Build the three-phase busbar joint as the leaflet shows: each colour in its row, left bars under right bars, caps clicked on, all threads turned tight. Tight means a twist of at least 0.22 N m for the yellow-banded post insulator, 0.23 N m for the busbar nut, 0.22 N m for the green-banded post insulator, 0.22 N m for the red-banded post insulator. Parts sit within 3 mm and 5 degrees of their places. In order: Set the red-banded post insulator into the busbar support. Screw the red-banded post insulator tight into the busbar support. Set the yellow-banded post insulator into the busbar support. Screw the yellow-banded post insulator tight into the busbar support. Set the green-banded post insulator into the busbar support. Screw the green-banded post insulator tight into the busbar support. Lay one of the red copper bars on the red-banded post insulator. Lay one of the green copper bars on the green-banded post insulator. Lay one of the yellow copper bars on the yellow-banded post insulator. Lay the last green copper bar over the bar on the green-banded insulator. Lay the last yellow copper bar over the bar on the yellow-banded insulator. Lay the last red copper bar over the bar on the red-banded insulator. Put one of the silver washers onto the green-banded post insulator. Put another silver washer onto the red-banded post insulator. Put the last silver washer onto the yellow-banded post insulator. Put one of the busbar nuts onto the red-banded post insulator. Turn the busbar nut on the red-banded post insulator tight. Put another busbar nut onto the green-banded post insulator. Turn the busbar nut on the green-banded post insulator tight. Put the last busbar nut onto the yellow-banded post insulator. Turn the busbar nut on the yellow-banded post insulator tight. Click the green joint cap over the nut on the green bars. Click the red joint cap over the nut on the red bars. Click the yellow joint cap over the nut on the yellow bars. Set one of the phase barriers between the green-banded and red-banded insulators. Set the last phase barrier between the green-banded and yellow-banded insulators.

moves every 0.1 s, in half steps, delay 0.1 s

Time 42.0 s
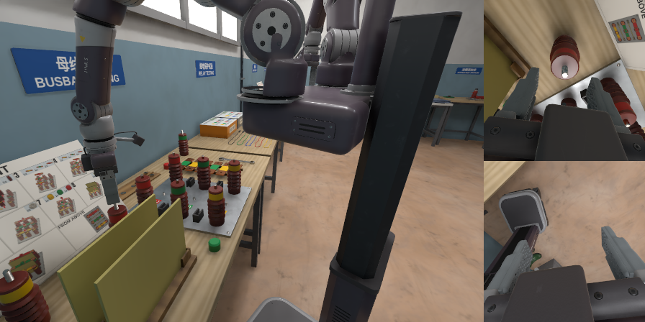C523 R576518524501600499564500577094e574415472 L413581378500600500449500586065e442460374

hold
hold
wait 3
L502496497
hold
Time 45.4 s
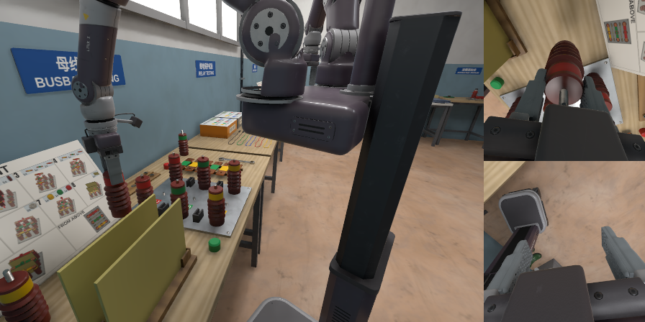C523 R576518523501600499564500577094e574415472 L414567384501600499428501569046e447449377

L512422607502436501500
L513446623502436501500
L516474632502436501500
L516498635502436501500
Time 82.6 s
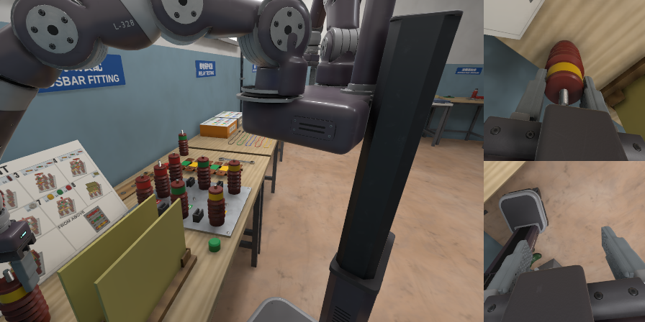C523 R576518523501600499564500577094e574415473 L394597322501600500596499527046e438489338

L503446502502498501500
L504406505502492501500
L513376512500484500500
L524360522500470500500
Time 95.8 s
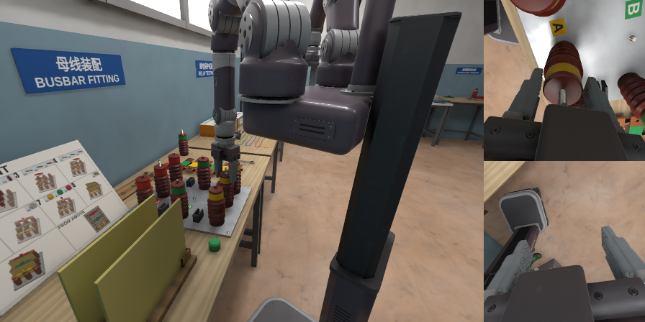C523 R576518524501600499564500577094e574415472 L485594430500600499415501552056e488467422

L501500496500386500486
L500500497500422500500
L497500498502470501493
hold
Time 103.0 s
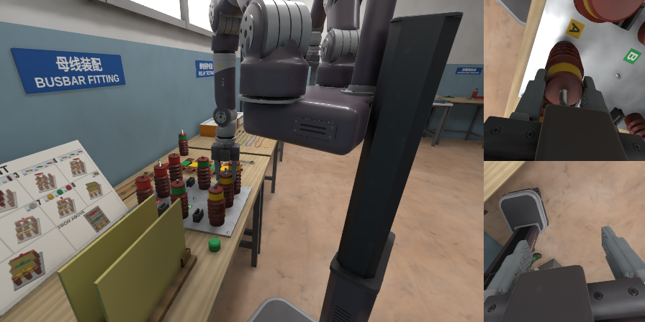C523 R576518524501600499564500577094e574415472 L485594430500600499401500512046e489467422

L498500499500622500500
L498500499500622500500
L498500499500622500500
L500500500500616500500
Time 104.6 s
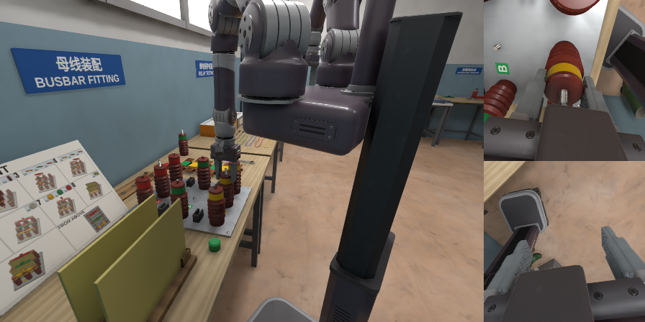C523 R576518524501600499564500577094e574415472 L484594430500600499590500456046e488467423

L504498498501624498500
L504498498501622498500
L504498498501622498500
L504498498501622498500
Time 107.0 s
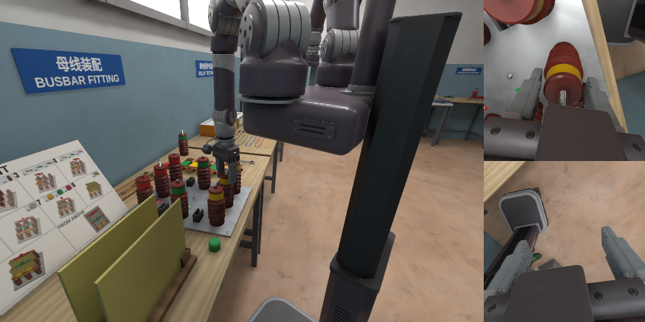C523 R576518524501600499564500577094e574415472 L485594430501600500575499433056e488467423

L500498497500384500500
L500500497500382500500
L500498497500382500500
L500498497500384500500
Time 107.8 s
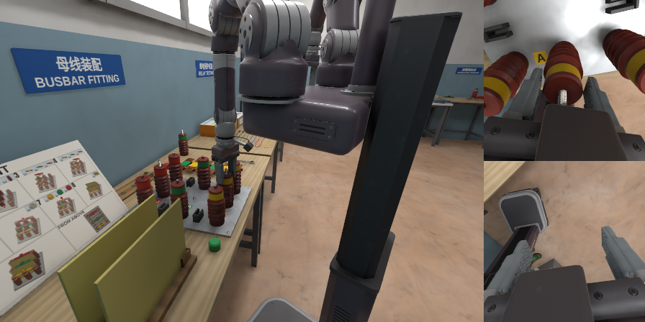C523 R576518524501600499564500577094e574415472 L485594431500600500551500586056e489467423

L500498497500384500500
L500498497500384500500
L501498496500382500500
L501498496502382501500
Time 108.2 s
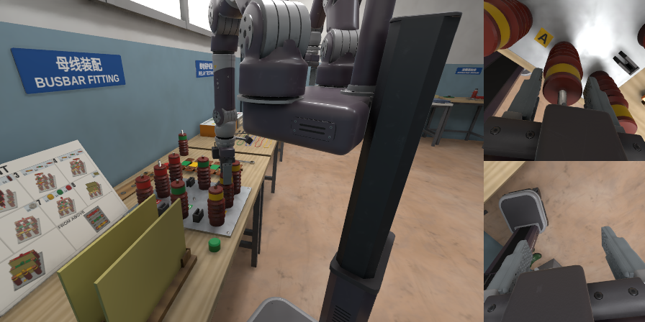C523 R576518524501600499564500577094e574415472 L485594431500600499466501594056e488467423

L500498497502382501500
L500498497500382500500
L500498497500384500500
L501500496502386501485
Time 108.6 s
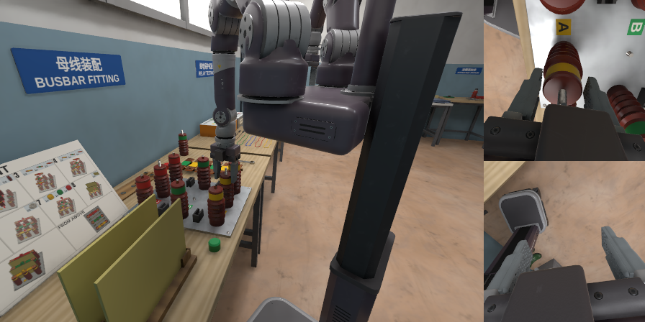C523 R576518524501600499564500577094e574415472 L485594431500600499405501532056e488467423

L501500496502422501500
L497498498502470501500
hold
L497498498502504501493
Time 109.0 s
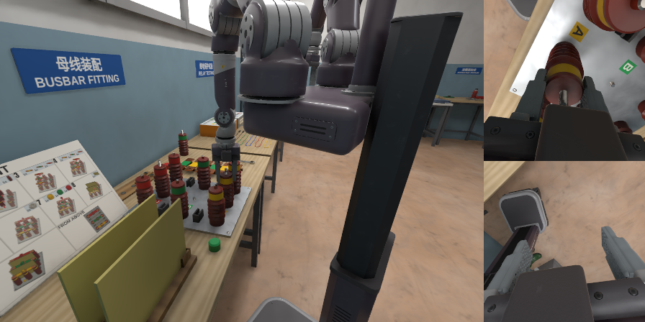C523 R576518524501600499564500577094e574415472 L485594430501600499401501486046e488468423

L497498498502542501504
L497498498500590500500
L497500500500616500500
L498500499500622500500
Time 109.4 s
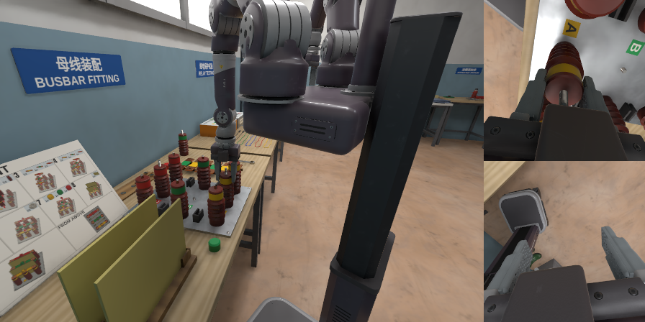C523 R576518524501600499564500577094e574415472 L485594430500600499404501527046e488468422

L498500499500622500500
L498500499500622500500
L500500500500620500500
L500500500500620500500
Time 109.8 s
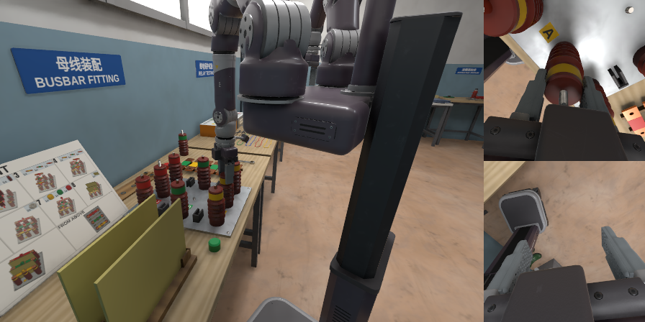C523 R576518524501600499564500577094e574415472 L485594430500600499460501592046e489468423

L500500500500622500500
L501498498500620500500
L501498498500622500500
L501498498500620500500
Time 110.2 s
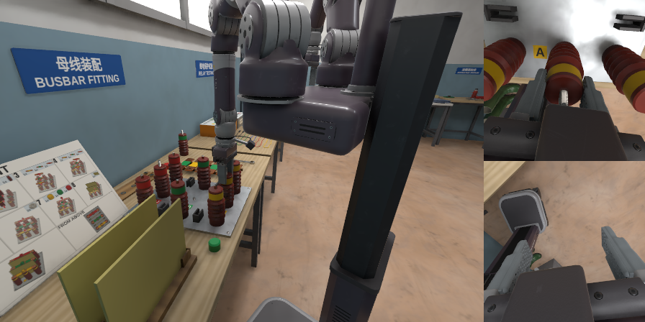C523 R576518524501600499564500577094e574415472 L485594430500600500546500589046e488468423

L501498498500620500500
L502498497500620500500
L502498497500618500500
L502498497500618500500
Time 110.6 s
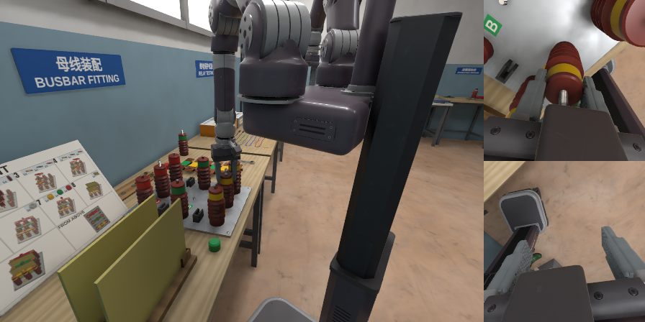C523 R576518524501600499564500577094e574415472 L485594430500600500598500519046e489468423

L502498497500618500500
L502498497500616500500
L502498497500618500500
L502498497501618498500
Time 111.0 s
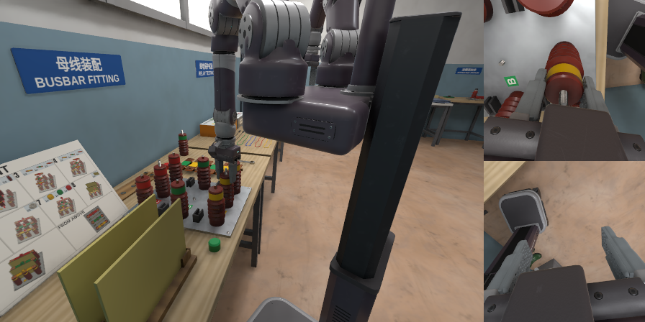C523 R576518524501600499564500577094e574415472 L485595430500600499577500436046e489468423

L502498497501618498500
L502498497501618498500
L502498497501616498500
L502498497501618498500
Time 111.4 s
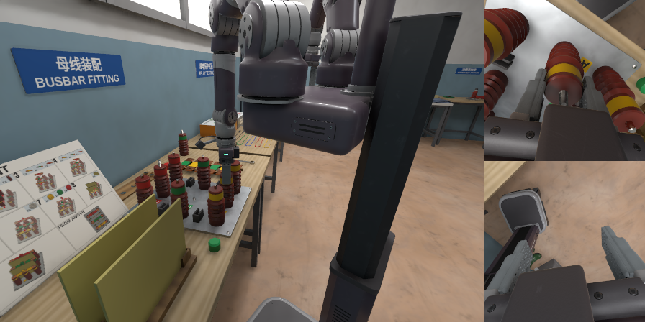C523 R576518524501600499564500577094e574415472 L485595430500600499499499400046e489468423

L502498497501618498500
L502500497501614498500
L502500497501576498500
L502498497501530498500
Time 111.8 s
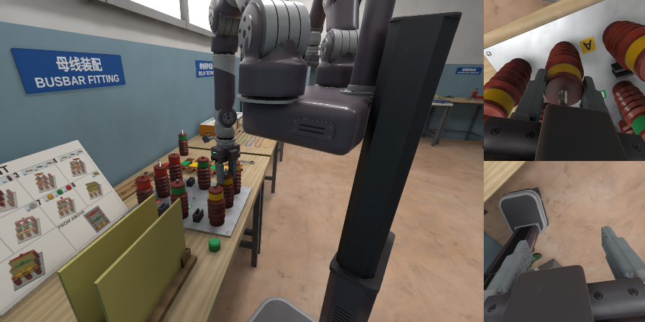C523 R576518524501600499564500577094e574415472 L484595430499600499424499434046e489468423

hold
hold
L504498498501498498510
hold
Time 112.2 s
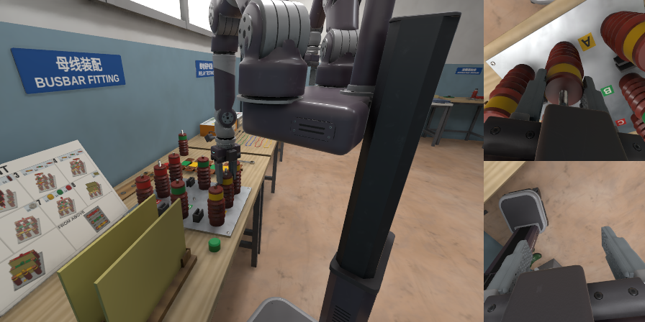C523 R576518524501600499564500577094e574415472 L484595430499600499420499440047e489468422

L501498498501496498500
L500500497500462500500
L498500496500420500500
L500500497500398500500
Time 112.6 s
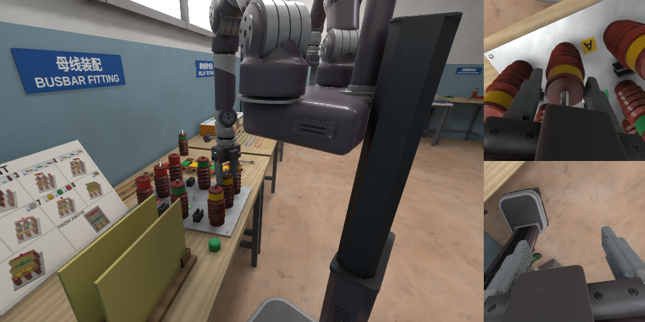C523 R576518524501600499564500577094e574415472 L485595430500600499434499425056e489468423

L498498499500392500500
L500498497500392500500
L500498497500392500500
L501498498500394500500
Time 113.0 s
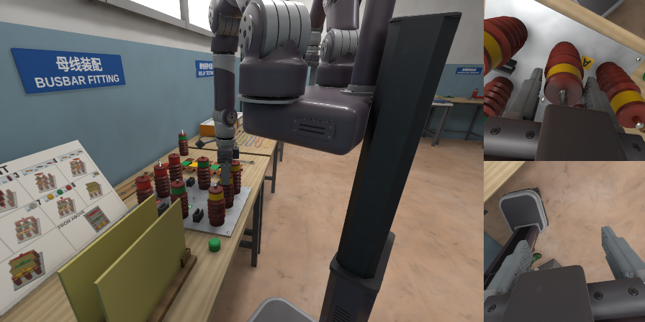C523 R576518524501600499564500577094e574415472 L485595430500600500508500400056e489468422

L500500497498394499500
L500500497500394500500
L500500497500392500500
L500498497500392500500
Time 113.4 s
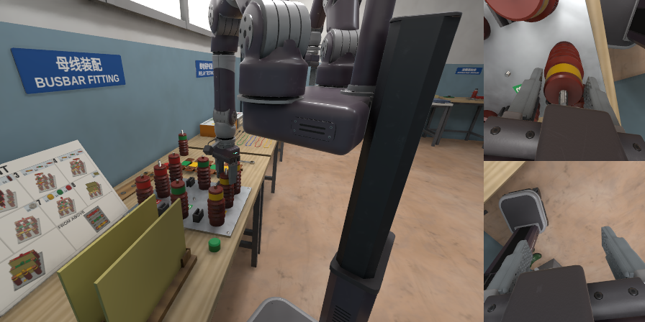C523 R576518524501600499564500577094e574415472 L485595430500600500578500437056e488468423

L500498497500394500500
L500498497500394500500
L500498497500394500500
L500500497500394500500
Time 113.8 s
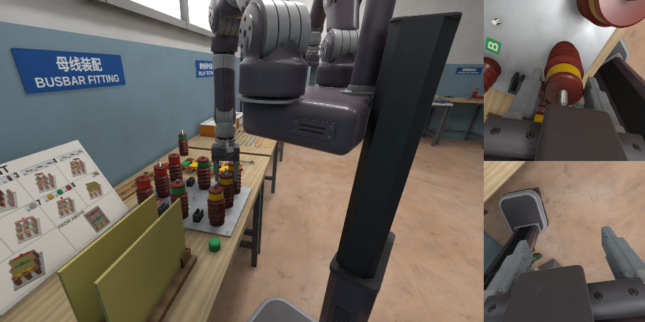C523 R576518524501600499564500577094e574415472 L485595430500600499599500513056e488468423

L500500497500392500500
L499498494500392500500
L499498494500396500487
L500498497500430500500
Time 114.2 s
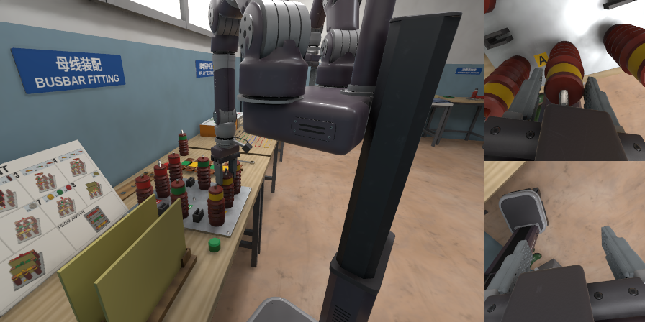C523 R576518524501600499564500577094e574415472 L485595430500600499559501581053e488468423

L500500497500476500500
L500500497500532500500
L501500498500580500495
L501500498501604498500
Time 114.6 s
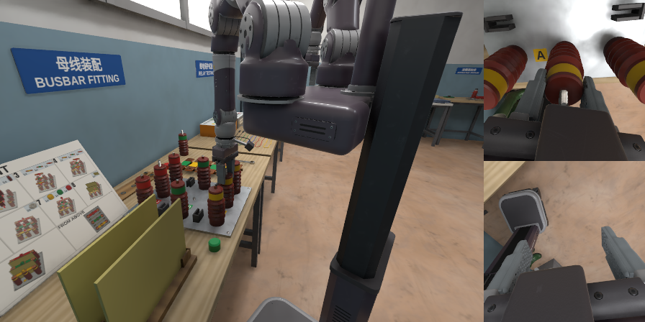C523 R576518524501600499564500577094e574415472 L485595430500600499557501583047e488468423

L501500498501608498500
L501500498501610498500
L502500497503610500500
L502500497501610498500
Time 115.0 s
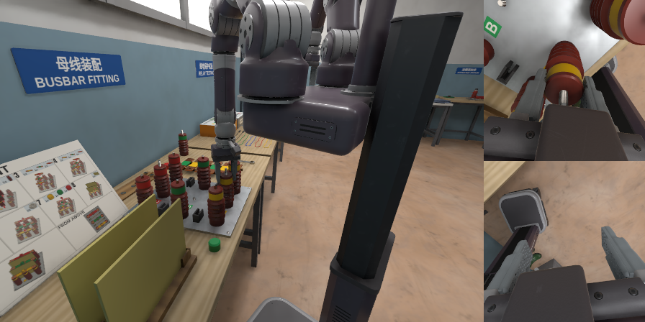C523 R576518523501600499564500577094e574415472 L485595430500600499599500517047e488468423

L502500497501610498500
L502500497501608498500
L502498497501608498500
L502498497501608498500
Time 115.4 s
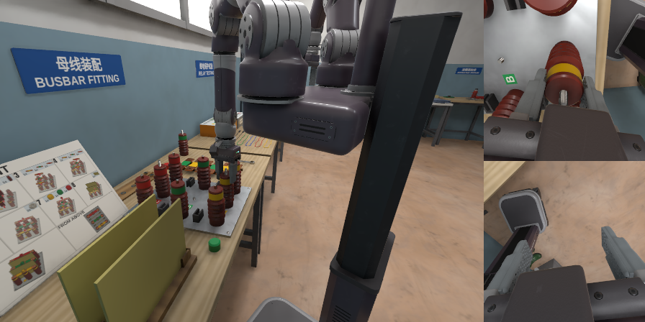C523 R576518524501600499564500577094e574415472 L485595430500600499580500440047e489468422

L502498497501610498500
L502498497501608498500
L502498497501608498500
L502498497500608497500
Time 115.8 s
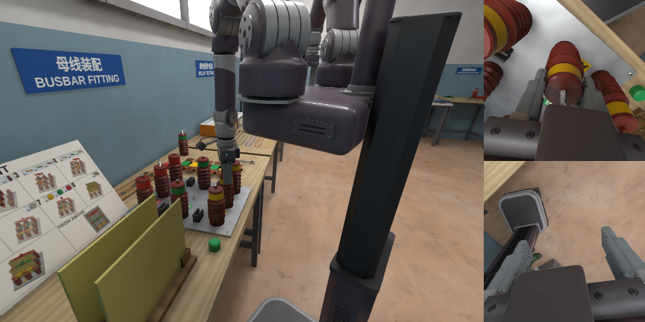C523 R576518524501600499564500577094e574415472 L485595430499600499522500402047e489468422

L502498497500612497500
L500500497501614498500
L500500497501612498500
L501500498503580500500
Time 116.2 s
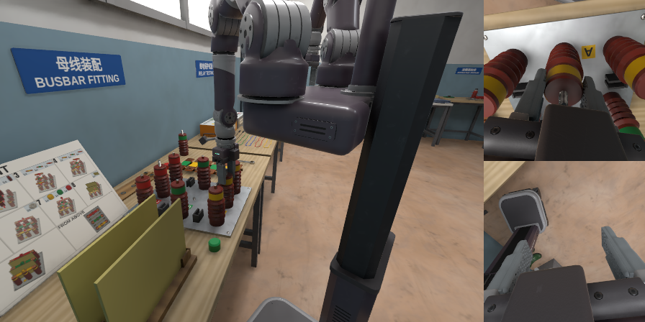C523 R576518524501600499564500577094e574415472 L485595430500600499439499421046e488468423

L500498500503536500500
hold
hold
L500498500503506500510
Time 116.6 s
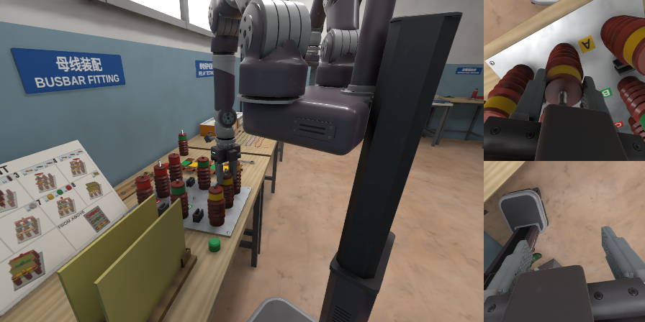C523 R576518524501600499564500577094e574415472 L485595430500600499422499437047e488468423

L500498500503506500509
hold
hold
hold
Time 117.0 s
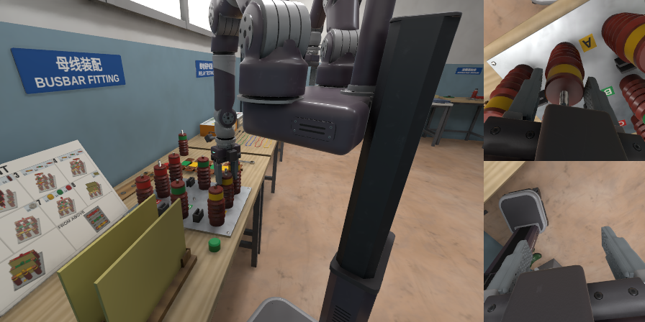C523 R576518524501600499564500577094e574415472 L485595430500600499421500439056e489468422

L501500498500500500500
hold
hold
hold
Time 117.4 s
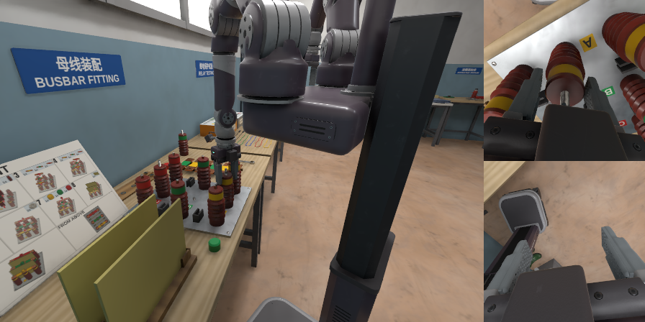C523 R576518524501600499564500577094e574415472 L485595431500600500421500439056e489468423

L501478496
L501456496
L501432496
L501418496
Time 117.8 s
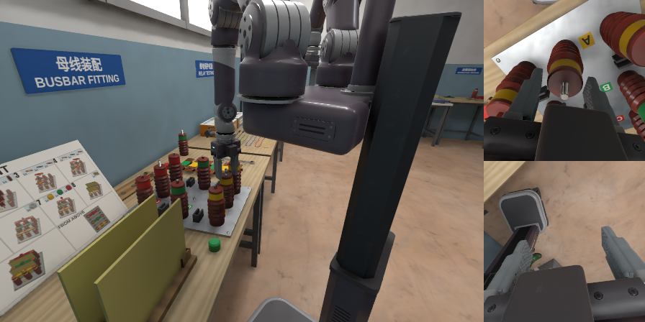C523 R576518524501600499564500577094e574415472 L485590430500600500421500439056e489464422

L500426497
L501450496
L501476496
L501492496
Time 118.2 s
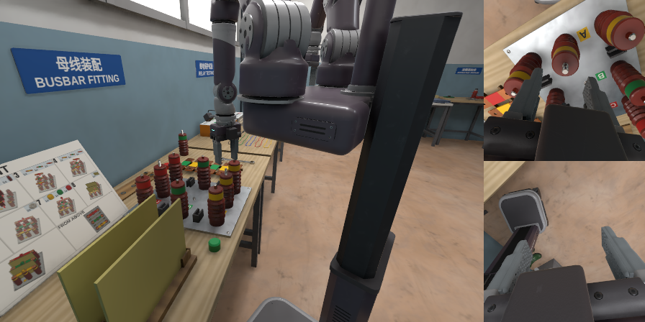C523 R576518524501600499564500577094e574415472 L485575431500600500420500439056e489449422

hold
hold
hold
B501497505
B502492514
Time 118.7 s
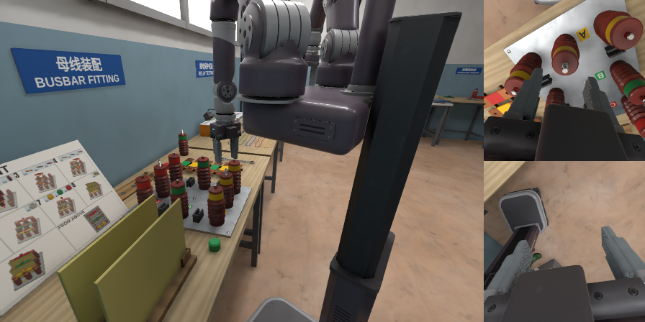C523 R576518524501600499564500577094e574415472 L485575430500600500421500439056e489448422

B503487524
B504482534
B506477543
B508472551
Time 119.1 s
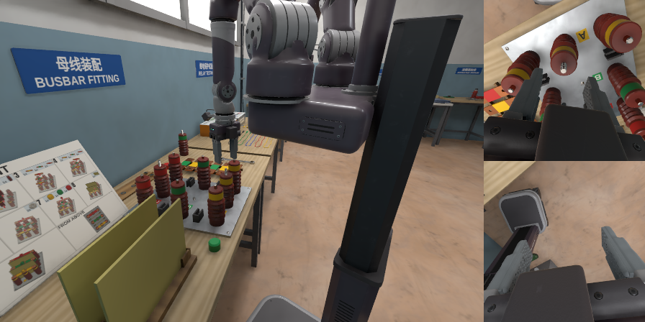C523 R569518529501600499558500581094e570415478 L484575430500600500425500434056e489448423

B509468559
B510465565
B511462571
B512459575
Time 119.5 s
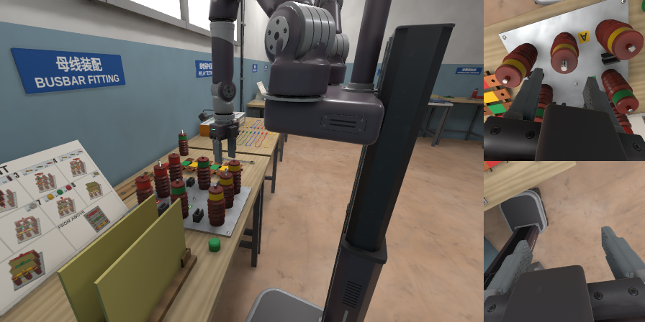C523 R550518543501600499544500590094e560415492 L484575430500600500437500422056e489448424

B513457578
B513457580
B513457581
B513457581
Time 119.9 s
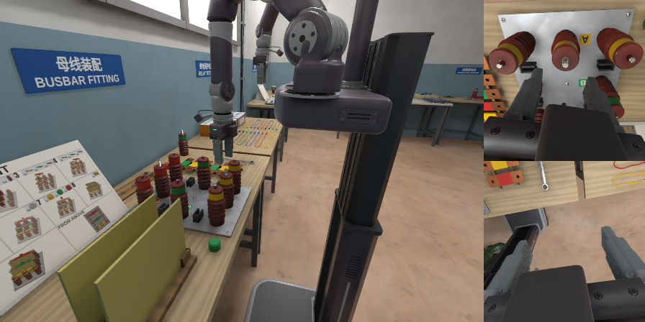C523 R521518556501600500522500598094e543415509 L483575431500600500457500410056e489448425

B513458579
B512459576
B511461572
B510465566
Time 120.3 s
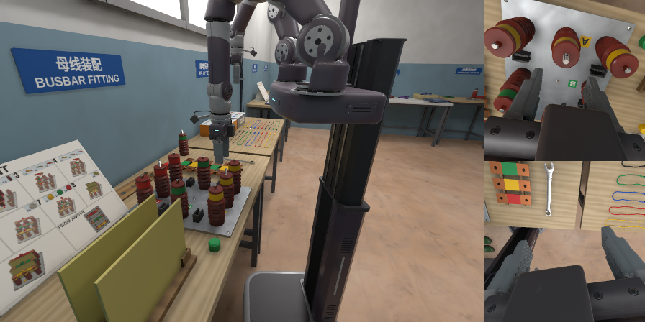C523 R489518561501600500498500600094e521415520 L481575431500600500480500402056e489448427

B509468560
B508472552
B507476544
B505481535
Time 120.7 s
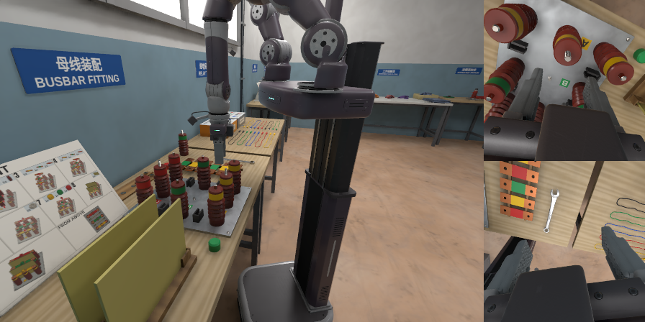C523 R464518560501600500480500598094e503415525 L480575430501600500498500400056e489448428

B503486525
B502492515
hold
hold
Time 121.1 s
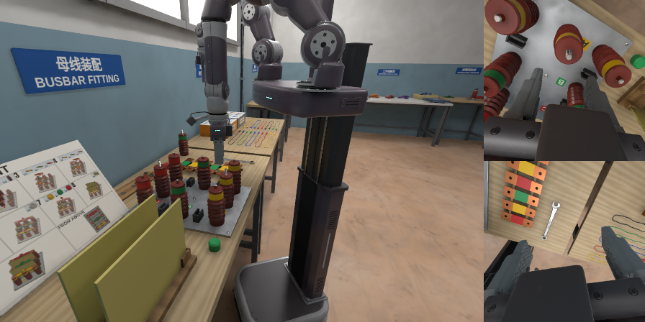C523 R453518558501600500472500596094e495415527 L480575430501600500506500400056e489448428

hold
hold
hold
R499502502 L503498500
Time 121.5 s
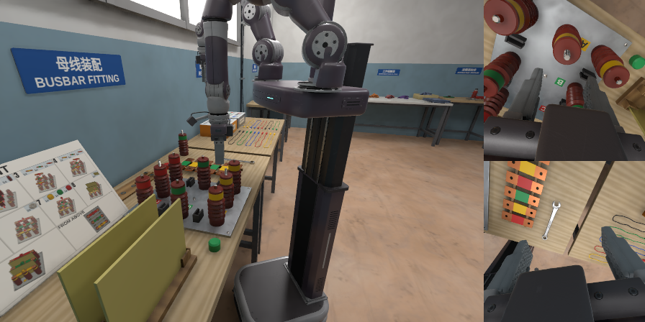C523 R454518557501600500472500596094e495415527 L480575429500600500506500400056e489448428

R492516501500498500500 L510494483500494500500
R482534504500492500500 L520488462500482500500
R467558508500472500500 L527482445500452500500
R452578512502448501489 L532482439500422500500
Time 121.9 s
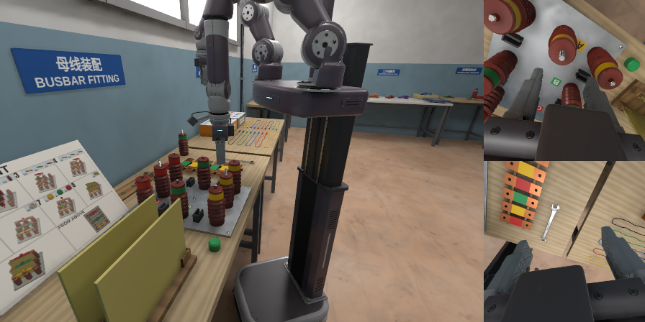C523 R451522559502600500469501595094e491417529 L482574426501600500512500401056e490447425

R439596516500426503500 L529484442500404500500
R434604519500410503490 L527484448498396499500
R433608521500404503500 L525484452498394499500
R433606521500402503493 L525486452498394499500
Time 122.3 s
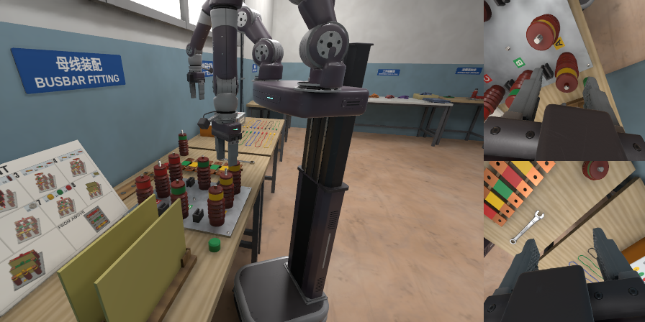C523 R438542562502600500427501568073e476432537 L488570414500600500571500429056e497443414

R434606519500402503500 L525486452498394499500
R436604518502406504500 L525484452500396500500
R439600516502418504500 L526484450500396500500
R445588515502438504500 L526486450498394499500
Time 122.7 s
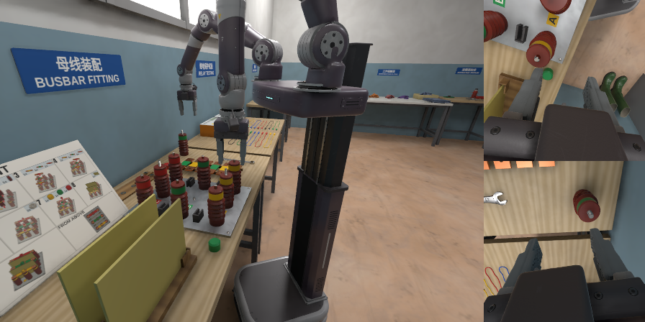C523 R425562566502600499401502512066e462456543 L492567406500600500600500491056e502440406

R457564511502464504500 L525486452498396499500
R473542507500484503500 L524486453500396500500
R488520503 L525486452500396500500
L526484450500396500500
